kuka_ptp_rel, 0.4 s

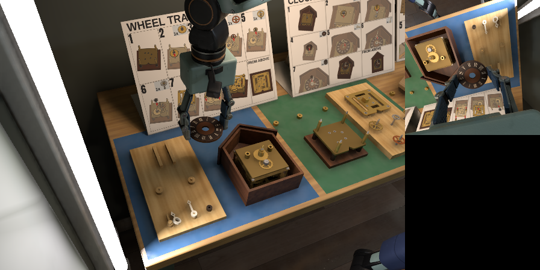R joints -6 43 -5 81 4 56 40, 612 25 1000, 1 0 -100, 65 76 0, 78. Torso joints 430. Camera 380 502 1511, 31 -63 -72, -89 -46 2

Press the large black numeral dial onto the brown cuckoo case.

PTP_REL {A1 2.11, A2 -11.43, A3 -0.26, A4 20.83, A5 0.21, A6 -9.69, A7 -3.64}
GRIP(68.7)
